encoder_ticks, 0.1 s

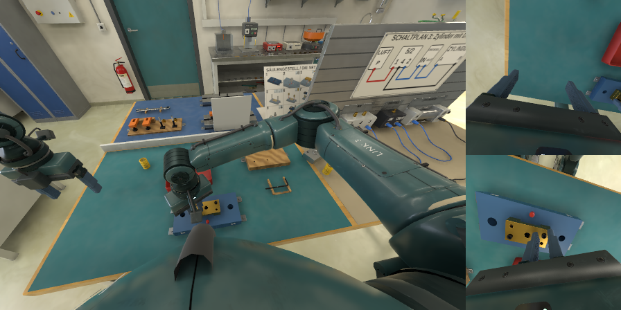R joints 84 5 -102 100 82 -79 -111, 342 61 62, 0 0 -100, -48 88 0, 18. L joints 110 74 -115 109 -86 83 34, 410 369 150, 0 0 -100, 0 -100 0, 95. Torso joints 431. Base. Head -10 45. Camera 109 -14 519, 70 -12 -71, -17 -99 0
3007,2099,891,3189,2982,1148,781,18,3301,2884,745,3290,1066,2993,2438,95,431,0,0,2048,1935,2560

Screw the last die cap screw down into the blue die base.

3017,2098,883,3190,2990,1157,456,18,3301,2885,745,3290,1066,2993,2437,95,431,0,0,2048,1936,2560
